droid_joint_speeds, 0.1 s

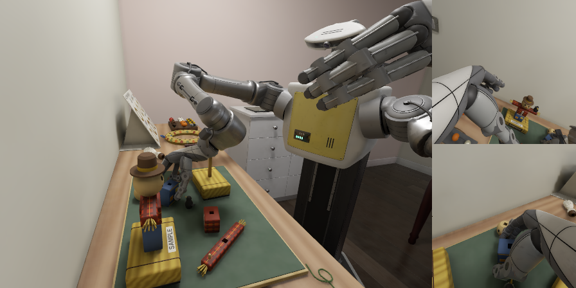R joints 94 44 -88 103 -123 98 -18, 656 -125 858, 49 14 -86, 29 -96 0, 50, tips 13 17 134, 26 83 136, 7 83 136, -11 43 71. L joints 52 55 0 132 71 -90 95, 584 201 1152, 20 -76 -62, -97 -22 -4, 104, tips 9 10 133, 25 -112 135, 6 -113 135, -11 -113 131. Torso joints 565. Base. Camera 874 327 1156, -61 -73 -31, -77 64 3

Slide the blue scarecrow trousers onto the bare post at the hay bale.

[0.00, 0.00, 0.00, 0.00, 0.00, 0.00, 0.00, 0.52, 0.000, 0.000, 0.000, 0.000, 0.000, 0.000, 0.000, 0.000, 0.000, 0.000, 0.000, 0.000, 0.00, 0.00, 0.00, 0.00, 0.00, 0.00, 0.00, 0.00, 0.000, 0.000, 0.000, 0.000, 0.000, 0.000, 0.000, 0.000, 0.000, 0.000, 0.000, 0.000, 0.000, 0.000, 0.000, 0.00]
